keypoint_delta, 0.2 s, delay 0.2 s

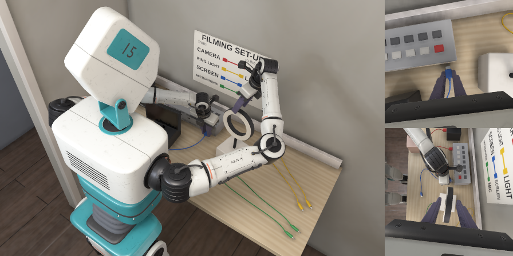R 218 946 1038, -24 94 24, 70 0 71, 48. L 100 1219 1144, 13 97 20, 82 0 -57, 20. Base. Camera 2049, 2 72 69, 100 -2 0

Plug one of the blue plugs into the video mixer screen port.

R500500500 L508501514493500505509500494 B500500500
